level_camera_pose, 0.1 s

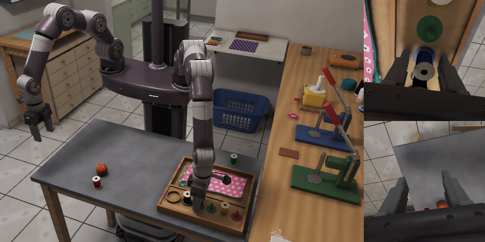R -536 759 991, 1 100 1, 35 -1 94, 60. L 92 883 761, 0 100 0, -35 0 -94, 50. Base. Camera 1783, 2 57 82, 100 -3 0
R366690498501600501535499594060 L523721440500600500465500406050 B500500500

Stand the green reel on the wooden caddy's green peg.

L523718440
